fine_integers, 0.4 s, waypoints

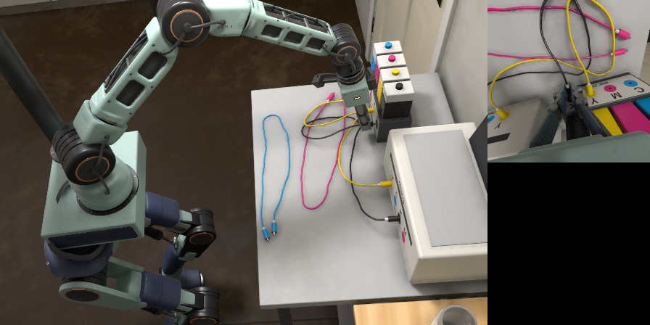R 677 138 863, 24 -1 -97, 8 100 1, 11. Camera 413 -670 1902, -5 58 -82, 99 -9 -12
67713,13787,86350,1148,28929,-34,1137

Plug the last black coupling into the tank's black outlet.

69455,13529,86423,1124,28659,0,0
